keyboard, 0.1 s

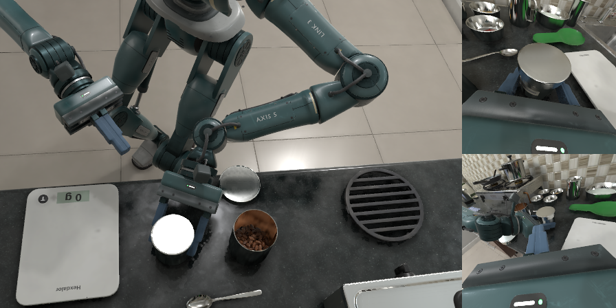R -121 644 404, 66 25 -71, -73 0 -68, 0. L -23 751 270, -27 43 -86, -95 1 31, 66. Camera 787, 9 84 53, 99 -11 0

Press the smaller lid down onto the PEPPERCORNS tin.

L> f3 z30
